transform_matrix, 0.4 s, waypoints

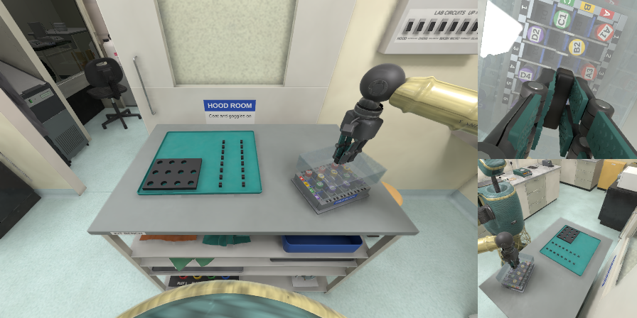R 640 -240 168, 0 0 -100, 86 50 0, 16. Head 11 42. Camera 133 15 554, 73 14 -66, 19 -98 0
matrix: -0.503 0.864 0.002 0.640 0.864 0.503 0.002 -0.240 0.000 0.002 -1.000 0.168; gripper: 0.016
head: 0.187 0.726

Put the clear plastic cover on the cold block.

matrix: -0.511 0.860 0.002 0.640 0.860 0.511 0.002 -0.240 0.001 0.003 -1.000 0.138; gripper: 0.000
head: 0.188 0.726
